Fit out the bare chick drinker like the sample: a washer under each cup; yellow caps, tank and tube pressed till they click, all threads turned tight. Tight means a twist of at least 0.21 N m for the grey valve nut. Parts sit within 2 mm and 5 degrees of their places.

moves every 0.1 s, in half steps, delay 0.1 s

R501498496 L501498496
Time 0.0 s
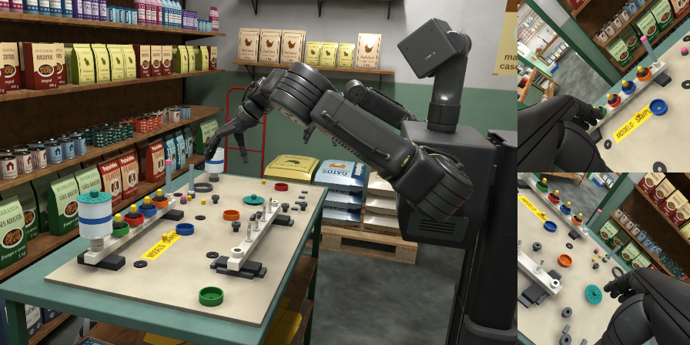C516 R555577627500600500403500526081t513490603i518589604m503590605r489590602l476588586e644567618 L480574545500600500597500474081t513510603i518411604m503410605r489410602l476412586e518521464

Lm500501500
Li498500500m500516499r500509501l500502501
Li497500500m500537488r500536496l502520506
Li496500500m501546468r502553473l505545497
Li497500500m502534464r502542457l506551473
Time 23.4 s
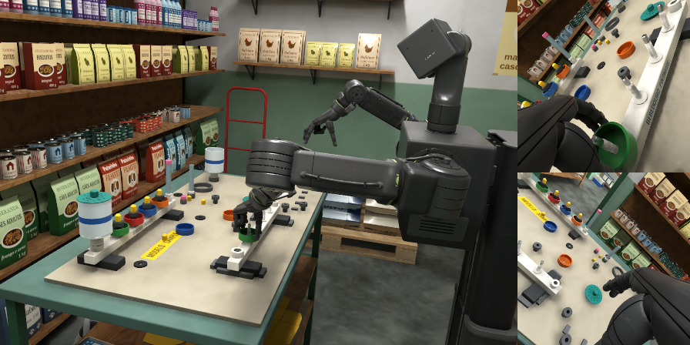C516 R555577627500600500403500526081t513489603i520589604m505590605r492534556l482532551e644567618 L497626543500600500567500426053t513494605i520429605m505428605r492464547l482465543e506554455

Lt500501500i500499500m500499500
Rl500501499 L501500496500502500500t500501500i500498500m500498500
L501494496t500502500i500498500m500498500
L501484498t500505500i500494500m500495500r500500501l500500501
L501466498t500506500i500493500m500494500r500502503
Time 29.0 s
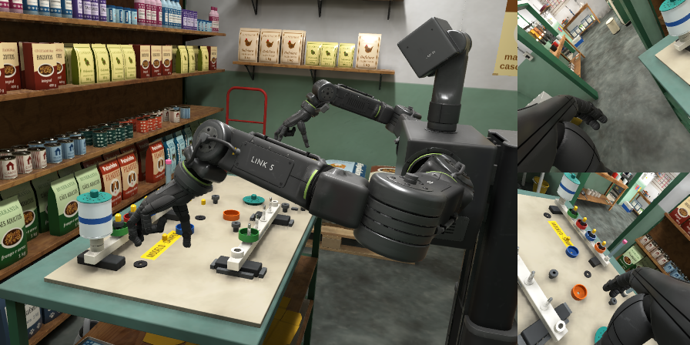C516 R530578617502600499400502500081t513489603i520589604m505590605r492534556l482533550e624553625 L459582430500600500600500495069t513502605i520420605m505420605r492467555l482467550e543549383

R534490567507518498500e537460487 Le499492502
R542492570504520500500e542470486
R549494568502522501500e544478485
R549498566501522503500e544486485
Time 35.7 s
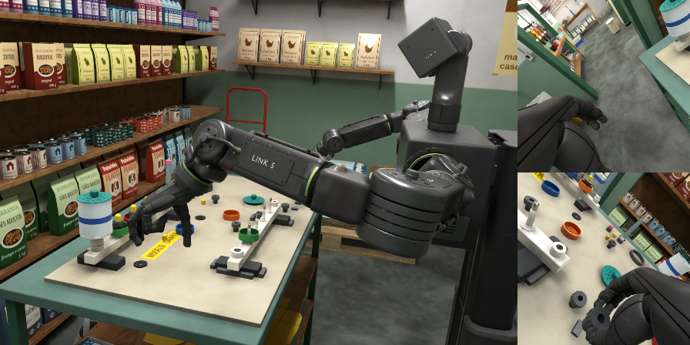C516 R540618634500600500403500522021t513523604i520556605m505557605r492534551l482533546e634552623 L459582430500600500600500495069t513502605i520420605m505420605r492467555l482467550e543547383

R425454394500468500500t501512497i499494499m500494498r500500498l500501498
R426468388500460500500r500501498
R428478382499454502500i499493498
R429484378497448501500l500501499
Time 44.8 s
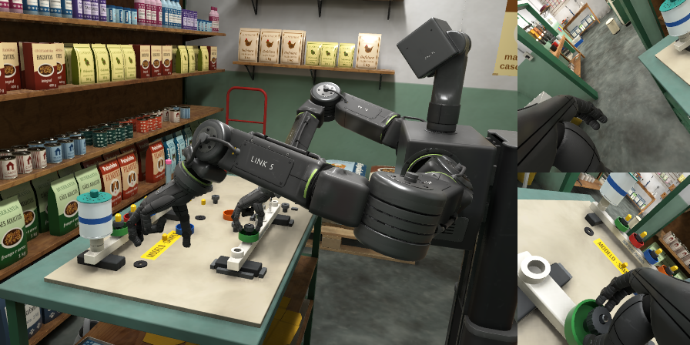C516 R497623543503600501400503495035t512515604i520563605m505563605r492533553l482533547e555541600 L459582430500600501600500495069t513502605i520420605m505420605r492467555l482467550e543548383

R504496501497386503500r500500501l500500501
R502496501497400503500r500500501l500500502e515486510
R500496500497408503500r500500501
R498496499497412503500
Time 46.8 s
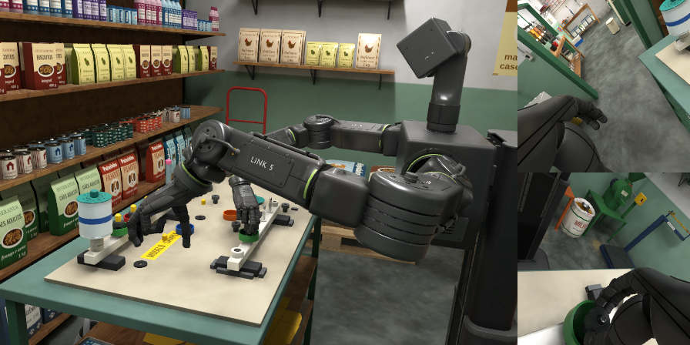C516 R497622543500600500537500407026t512518604i520558605m505557606r492533555l482533550e550563597 L459582430500600500600500495069t513502605i520420605m505420605r492467555l482467550e543548383

R504498501500510500500i500495500m500494500e501490503
R502500501500546500500i500495500m500494500
R501500503502588501500i500495500m500500499
R500500504501624503500t501504500i500498500m500497499e556460560
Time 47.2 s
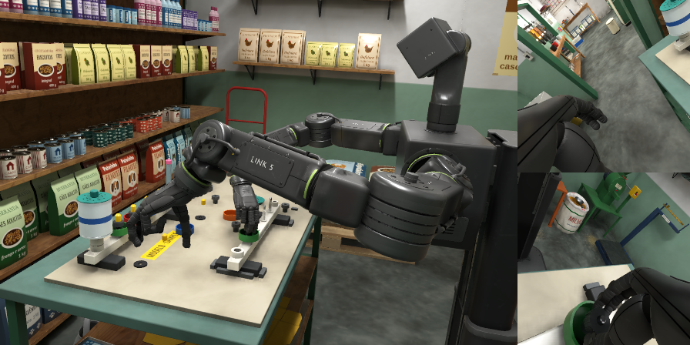C516 R497622542501600502518502402024t512516604i520553606m506553606r492533555l482533550e552561601 L459582429500600501600500495069t513502605i520420605m505420605r492467555l482467550e543548383

R500498504499636502500t501513498i499495498m499493497r500501498l500500499
R499496504497628503500t502520495i498491496m499488495r500500497l500500498
R499498502497610503500t502521494i497488496m499486494l501500498e517404500
R501496503497596503500t501519494r500500498l501501498e503406482
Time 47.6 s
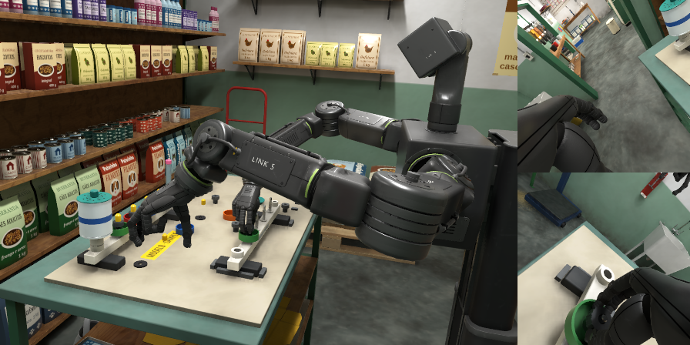C516 R497623543501600502450503414019t514521604i520552605m505553606r492534553l482533548e559550607 L459582430500600500600500495069t513502605i520420605m505420605r492467555l482467550e543548383

R504496501497590503500i498489496r500500498l501501498e501438485
R504498501497592501500t500520494m500488495r500500498l500500498e506502507
R503498503499596504500r500500498l500500498
R500496504499610504500
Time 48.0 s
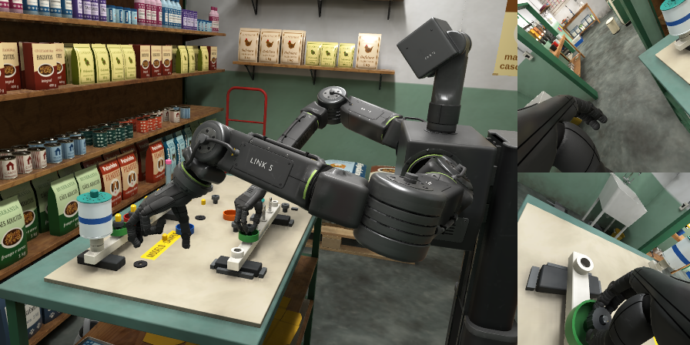C516 R497623542502600501414503448019t511521604i520552605m505554606r492534550l482533546e560545606 L459582430500600501600500495069t513502605i520420605m505420605r492467555l482467550e543548383

R500496506500626506500t503519494m499486494r500500498l500500498
R500496504500640504500e450530457
R500496504500646504500e430494421
R503496503500648504500r499501499l500501499e419452387
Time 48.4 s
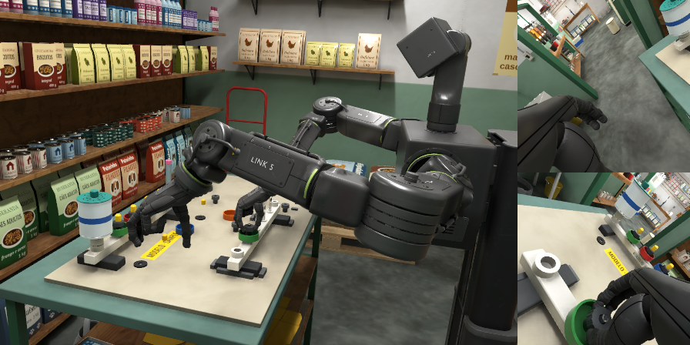C516 R497623543502600500402502518019t512521604i520552605m505554606r492534549l482533544e554550601 L459582430500600500600500495069t513502605i520420605m505420605r492467555l482467550e543548383

R503496503503648503500e420426362
R505496504503650503500e430414342
R505496504504650501500e446420335
R505494504504632501500r500501499l500501499e464438355
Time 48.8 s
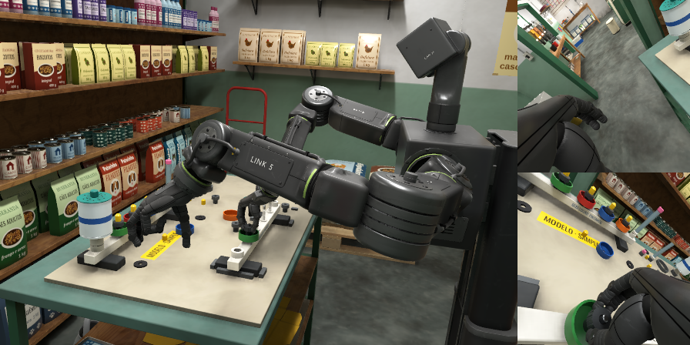C516 R497623543501600499446501584019t513521604i520552605m505553606r491534548l482534543e542538579 L459582430500600500600500495069t513502605i520420605m505420605r492467555l482467550e543548383

R506494502504602501500e478464391
R504494501503572503500e486482424
R504494501501556503500e492488443
R504496501502550501500t500516495i498492497m500488495r500501500e493494450
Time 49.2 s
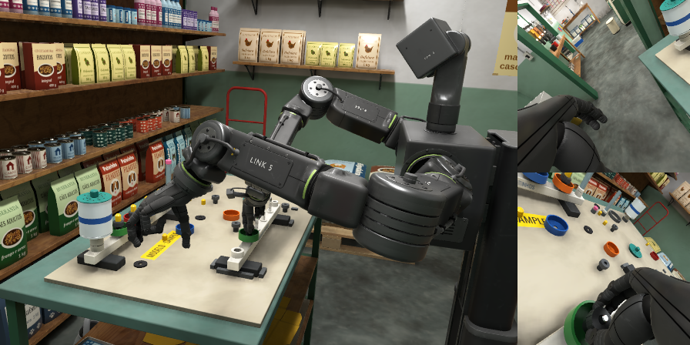C516 R497623544500600500493500600019t513521604i520552605m505553606r491535547l482535542e539533564 L459582430500600500600500495069t513502605i520420605m505420605r492467555l482467550e543548383

R504496501500550500500t500513497i499493498m500490496e495496453
R504496501500540500500i499494498
hold
R504496500
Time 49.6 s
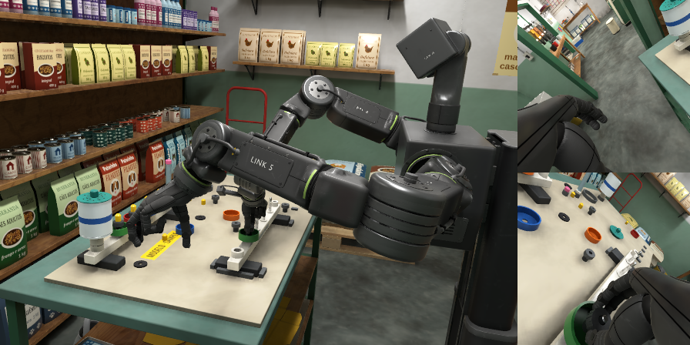C516 R497622544500600501516499599020t512520604i520552605m505554606r492536547l482535542e539532559 L459582430500600500600500495069t513502605i520420605m505420605r492467555l482467550e543548383

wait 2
Rt501514496
Rt501507499i499497499m500495498
R506498502500492500500t500499500i499500500m500499500
R506498502500454500500i500501500m500501500e507490522
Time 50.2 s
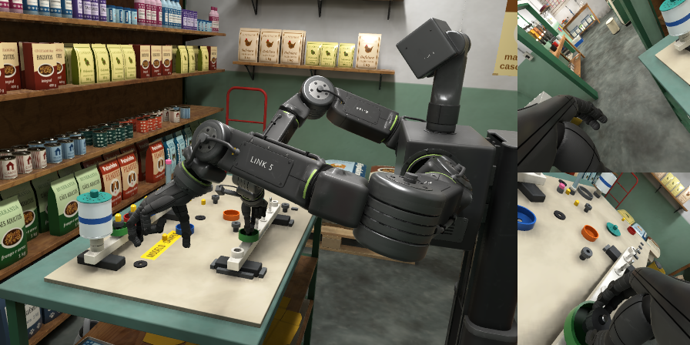C516 R497622544500600501516499599021t512520604i520553605m506554607r492536547l482535542e539532558 L459582430500600500600500495069t513502605i520420605m505420605r492467555l482467550e543548383

R504498501498410499500t500498500i500501500m500501500
R504498501498376499500t499498500i500502500m500502500e523474562
R502498501498360499500t499497500i500503500m500503500e526494598
R502498501500354500500t500494500i500509500m500509499r500500502l500499501e532522633
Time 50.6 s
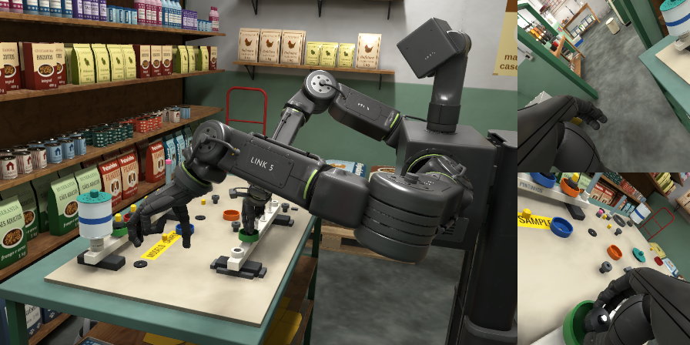C516 R497622544501600500461500592027t512517605i520555605m506557607r492536547l482535542e542529567 L459582429500600501600500495069t513502605i520420605m505420605r492467555l482467550e543548383

R501498498500352500500t501497500m500507499r500499503l500498504e542538647
R501500498499352502500t501500500i500505500r500498506l500499503e555562658
R503498499497354501500l501499505e569574655
R502498501499354502500r500500503e575572638
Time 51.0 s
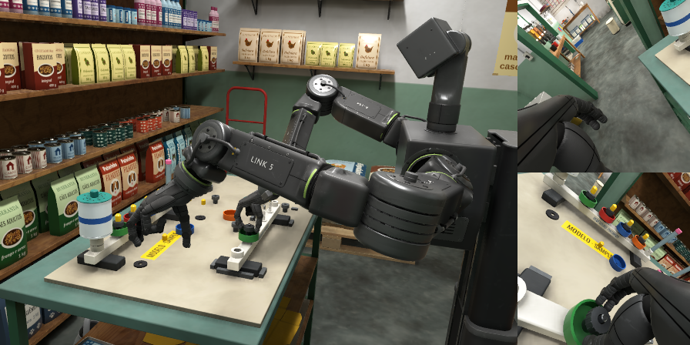C516 R497622543502600500406502534036t512514605i520563606m506563606r492534553l482534546e549536591 L459582430500600501600500495069t513502605i520420605m505420605r492467555l482467550e543548383

R503498503499358502500t500501500r500500502l500500502e570556607
R503498503499372504500r500500502l500500501
R501498503497392503500l500500501
R502500501497408501500e510466497
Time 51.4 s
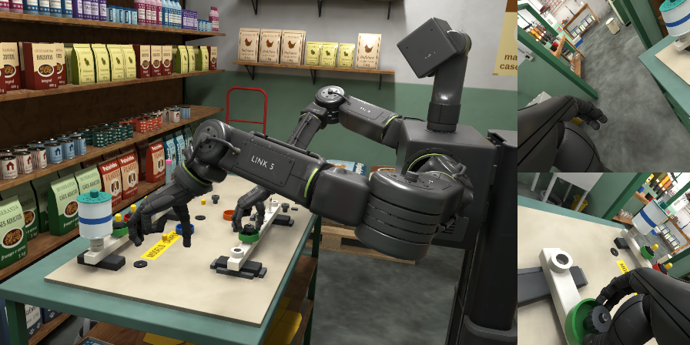C516 R498623543501600501408502461035t512515605i520563606m506563606r492534555l482533549e558542604 L459582430500600500600500495069t513502605i520420605m505420605r492467555l482467550e543548383

R499498502497418501500l500500501e498476489
R497496501497422501500
R497496501497424501500
R499496502497422501500
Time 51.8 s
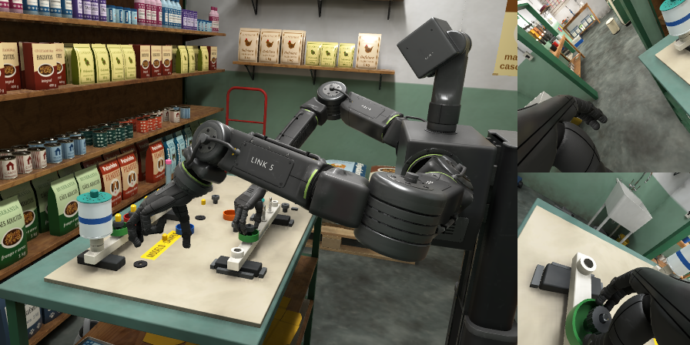C516 R497622543501600501433502425035t512515605i520563606m506563606r492534555l482533550e559542605 L459582429500600501600500495069t513502605i520420605m505420605r492467555l482467550e543548383

R504498501497408501500
R506498500497386501500e476592491
R507498498498366499500
R507498498496356499500
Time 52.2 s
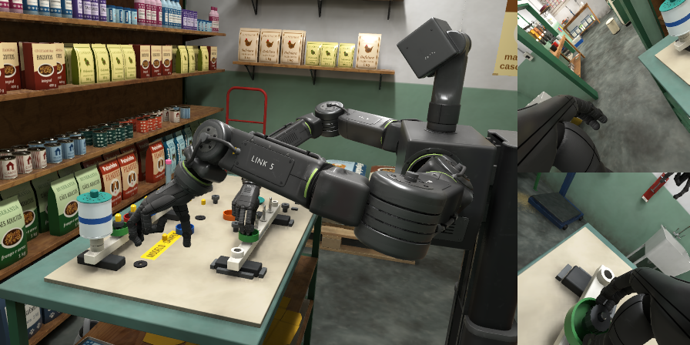C516 R497622543500600502485502401035t512515605i520563606m506563606r492534555l482533550e557557605 L459582430500600500600500495069t513502605i520420605m505420605r492467555l482467550e543548383

R505498498496380500500e440536434
R505498498496424500500
R504498500
hold
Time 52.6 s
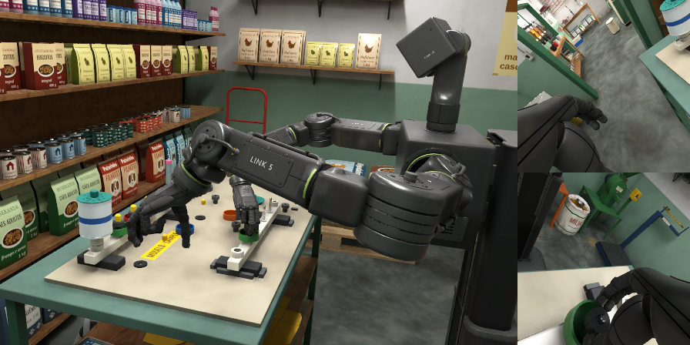C516 R497622543500600499536499407035t512515605i520563606m506563606r492534555l482533550e550561597 L459582429500600500600500495069t513502605i520420605m505420605r492467555l482467550e543548383

hold
hold
R500498500502500501500t500504500i500496500m500496500
Rt500505500i500494500m500494500
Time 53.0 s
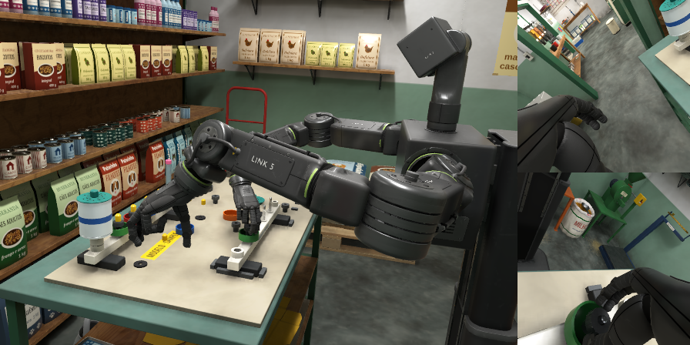C516 R497622543500600500537500407034t512516605i520562606m506563606r492534555l482533550e549561597 L459582430500600500600500495069t513502605i520420605m505420605r492467555l482467550e543548383

Rt500505500i500494500m500494500
R501500503502502501500t500505500i500494500m500494500
Rt500499500i500494500m500494500
R504500501500510500500t500499500i500494500m500494500
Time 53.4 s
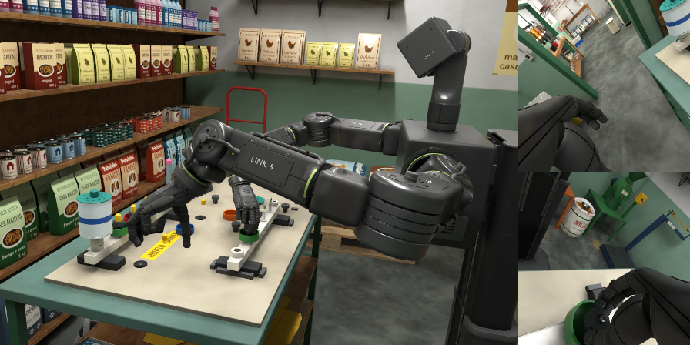C516 R497622543500600501537501407023t513519605i520555606m506555606r492534555l482533550e549561597 L459582430500600500600500495069t513502605i520420605m505420605r492467555l482467550e543548383

R502500501500546500500t500505499i499497499m500498499
R501500503500588500500t501516496i499494497m499496497r500500498l501500499
R500500504499622502500t502524493i498491497m499492496l501500498e556464560
R503498503499636502500t504524492i498489496m499491496r500500498
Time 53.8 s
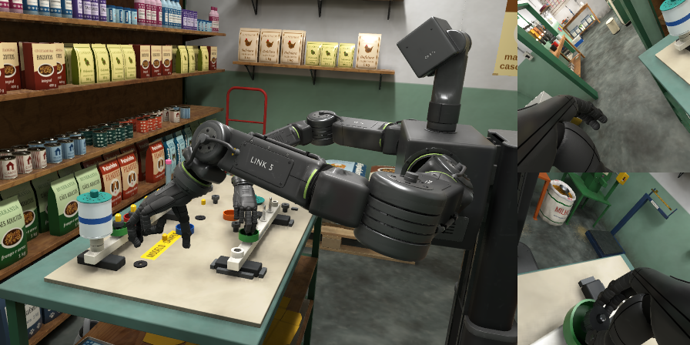C516 R497623543500600502500502400019t511522604i521554605m505553605r492534554l482533549e555559603 L459582430500600500600500495069t513502605i520420605m505420605r492467555l482467550e543548383

R502496501499622504500i498488496r500500498l500500498
R503496499497602503500t504521493i498487496m500490496r500500498l500500498e515410499
R501498498497584503500r500500498
R503498499497576501500r500500498l500500498e489396457
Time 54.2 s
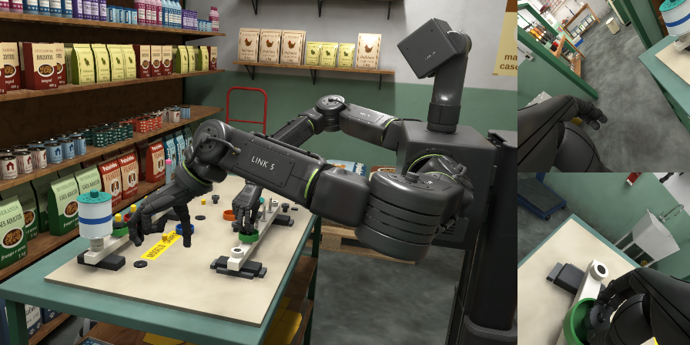C516 R497623543500600502442501419018t511522604i521553605m505552605r492534551l482533547e559545606 L459582430500600500600500495069t513502605i520420605m505420605r492467555l482467550e543548383

R504498500498576499500e493440474
R504498500498576499500t505523493m500492497r500500498l500501498e503500503
R502498501499580502500
R502498501500588504500t507523493m500491496r500501498l500501498
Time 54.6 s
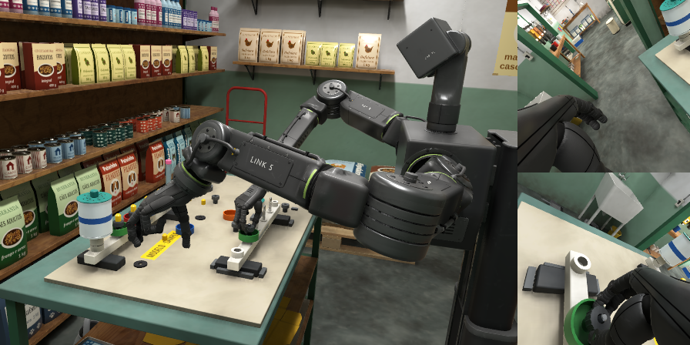C516 R497623543502600501414502449018t509522604i521553605m505553605r492534549l482534544e559540604 L459582430500600500600500495069t513502605i520420605m505420605r492467555l482467550e543548383

R502496501500610504500e476550491
R500496500500630504500e454536463
R500496500499642502500t508522493r500501499l500501499e438508433
R500498500501648503500e424472396
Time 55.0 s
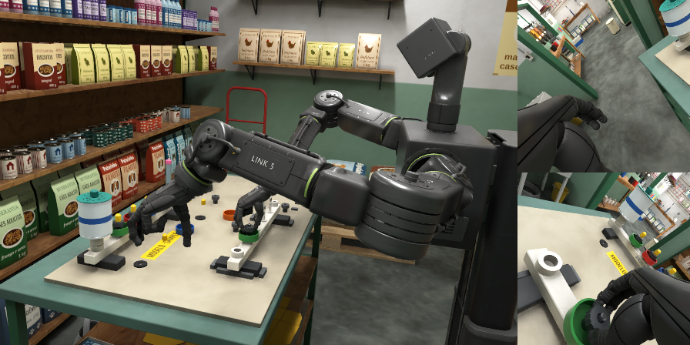C516 R497622543501600500401501512019t510522604i521554606m505553605r492535548l482535543e554546601 L459582430500600500600500495069t513502605i520420605m505420605r492467555l482467550e543548383

R500498500501648503500e422442363
R500496500504638501500e433430352
R500496500504610501500e453442372
R500496500504582501500e469464402
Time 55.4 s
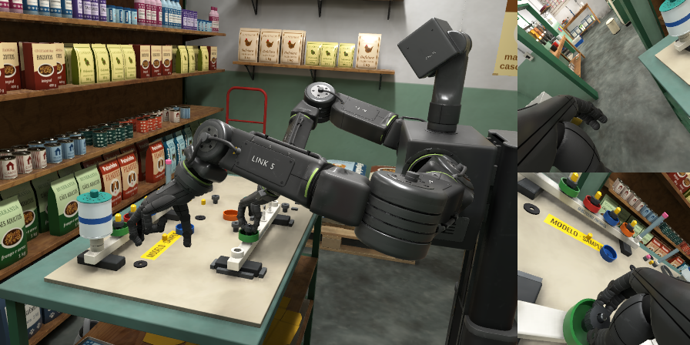C516 R497623543501600499436501577019t511522604i521554606m505553605r492536547l482535542e543536580 L459582430500600500600500495069t513502605i520420605m505420605r492467555l482467550e543548383

R499496502504562501500e481474426
R499496502502554501500t508523492i497487495e486482437
R499496502502550501500e487488444
R499498502502562501500e487494444
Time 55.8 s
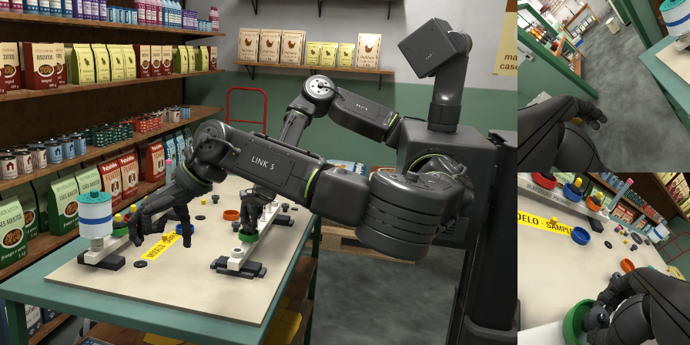C516 R497623544500600500464500593019t511522605i520553605m505553605r492536547l482535542e541533570 L459582430500600500600500495069t513502605i520420605m505420605r492467555l482467550e543548383

R499496502500590500500e484500430
R499496502500602500500e485500421
R500496500500578500500
hold
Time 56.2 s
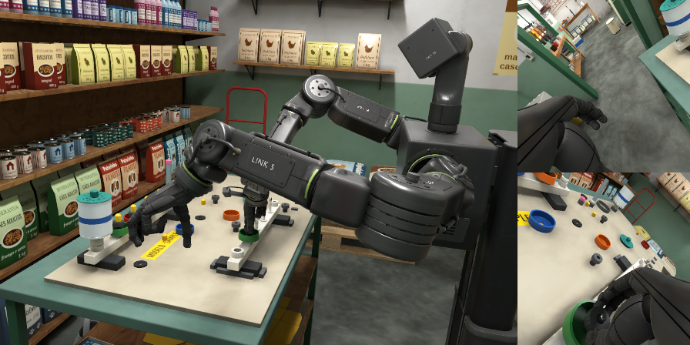C516 R497623544500600500510500599019t511521604i520553605m505552605r492536547l482535542e539532559 L459582429500600501600500495069t513502605i520420605m505420605r492467555l482467550e543548383

R499496502500516500500
hold
hold
R501496503t508520494i498490497m500493498
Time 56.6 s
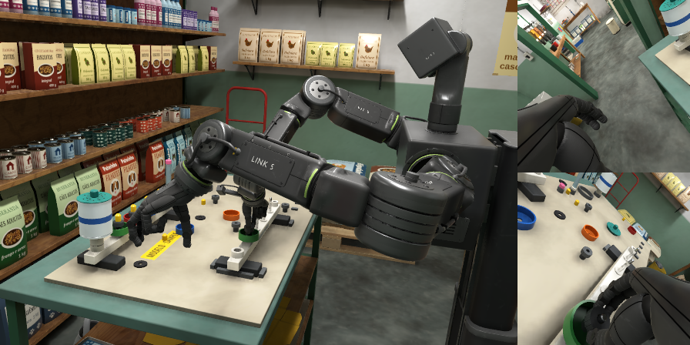C516 R497623544499600500517500599019t511521604i520553605m505552605r492536547l482535542e539532558 L459582430500600500600500495069t513502605i520420605m505420605r492467555l482467550e543548383

R503496503501492498500t503509498i499496499m500497499
R502496505501454498500t500499500i501500500m500500499e505496526
R500498504501412498500i500501500m500501500
R501498503501376498500t500499500i500502500m500502500e520478564
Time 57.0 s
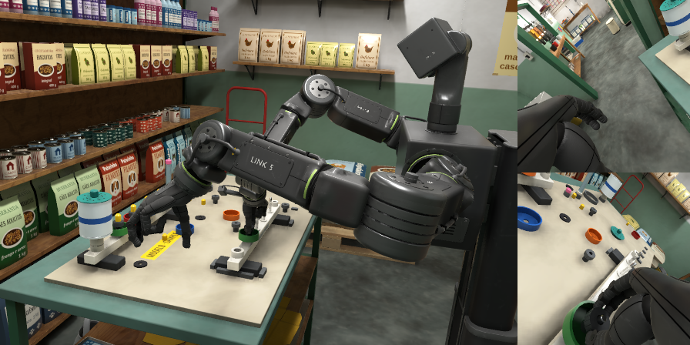C516 R497622544500600501498499600023t511518605i520554605m505553605r492536547l482535542e539531561 L459582429500600501600500495069t513502605i520420605m505420605r492467555l482467550e543548383

R503498499499360497500t500500499i500503500m500503500e527490592
R503498497499354497500t499498500i500505500m500505500e534508618
R503498497498352499500t499496499i500507500m500508500r500499504l500499501e542532641
R503498497498352499500t500497500i500506500r500499503l500498504e555560658
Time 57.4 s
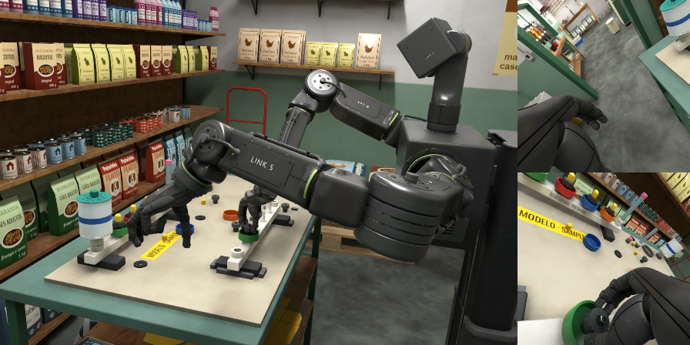C516 R497622544501600500428501569032t511515605i520560605m505559605r492535548l482535543e544531578 L459582430500600501600500495069t513502605i520420605m505420605r492467555l482467550e543548383

R503498499499352502500t501500500r500499506l501497504e567578659
R502498501499352502500l501499505e576576643
R503498503499354502500r500499504e573562612
R503498503499368502500r500500502
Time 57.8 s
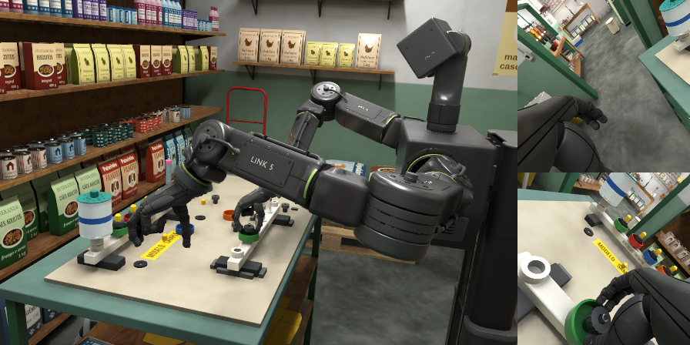C516 R497623543502600501400502494035t512515604i520563605m505563605r492534554l482533548e555541600 L459582430500600500600500495069t513502605i520420605m505420605r492467555l482467550e543548383

R504498501497386501500l500500502e531500531
R502498501497400501500
R497496501497408503500e505496504
R495496502497414503500
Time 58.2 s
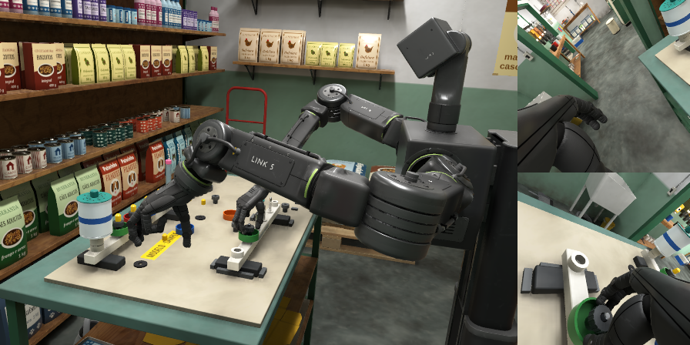C516 R498623543502600502422503438035t512515605i520563605m505563605r492534555l482533550e559540604 L459582430500600500600500495069t513502605i520420605m505420605r492467555l482467550e543548383

R497496501497416503500
R502498501497408501500
R506498502498388499500
R506498500498370499500e460584470
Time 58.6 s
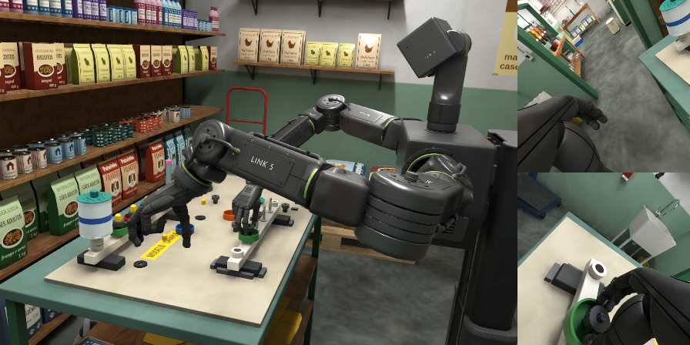C516 R497622543501600502461503408035t512515605i520563605m505563605r492534555l482533550e559553607 L459582430500600500600500495069t513502605i520420605m505420605r492467555l482467550e543548383

R507498498496356499500
R506496496494370500500
R505496498496410500500e456524449
hold
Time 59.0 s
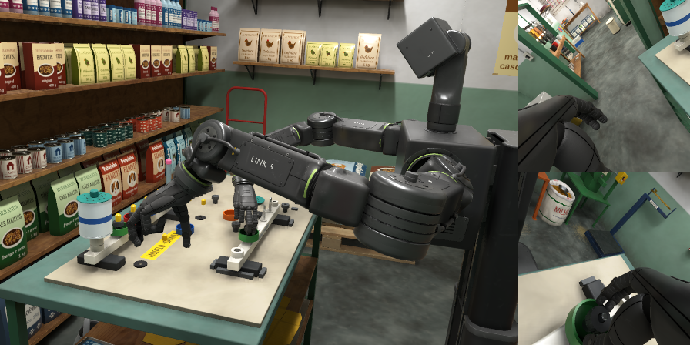C516 R497622543501600500530500405035t512515605i520563605m505563605r492534555l482533550e551562599 L459582430500600500600500495069t513502605i520420605m505420605r492467555l482467550e543548383

hold
R504498501
hold
Rt500502500i500498500m500499500
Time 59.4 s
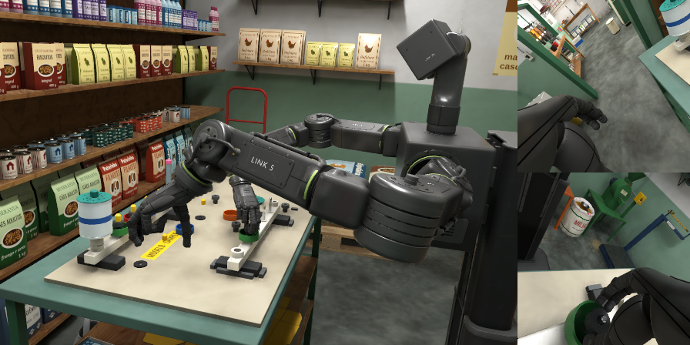C516 R498622543500600500537500407035t512515605i520563605m505563605r492534555l482533550e550562597 L459582430500600500600500495069t513502605i520420605m505420605r492467555l482467550e543549383

Rt500505500i500495500m500495500
Rt500505500i500495500
Rt500505500i500494500m500495500
Rt500499500i500494500m500495500
